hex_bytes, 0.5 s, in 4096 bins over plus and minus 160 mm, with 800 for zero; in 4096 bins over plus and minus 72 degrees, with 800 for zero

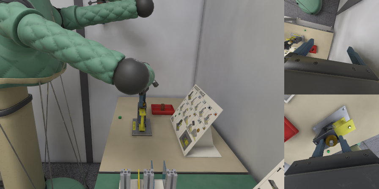R 17 432 1073, 0 100 0, -28 0 -96, 47. L -315 -38 1564, 0 100 0, -2 0 100, 110. Base. Camera 602, 1 33 94, 100 -3 0

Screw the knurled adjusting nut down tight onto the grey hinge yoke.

7FF7F97F97FF80616C933800800800800800800000800800800
